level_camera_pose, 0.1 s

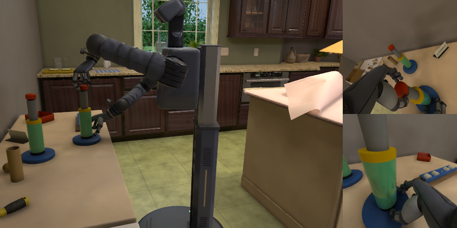R -429 512 1409, -31 81 -50, -90 -8 44, 55, tips 21 18 124, 24 89 126, 9 87 123, -10 41 64, -22 40 58. L -448 250 1374, 0 100 0, 54 0 84, 46, tips 15 -16 125, 24 -77 126, 6 -77 126, -10 -40 66, -21 -39 60. Base. Camera 546, 0 27 96, 100 -2 0
R393628602469581450410492544055t500500500i500500500m500500500r500500500l500500500 L388562593500600500554500584046t500500500i500500500m500500500r500500500l500500500 B500500500

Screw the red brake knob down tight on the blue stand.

R394632602472582450410495543069t494487500i500499500m498502502r500500499l501500499 L388563593500600500560500580037t500495500i500506500m500505500
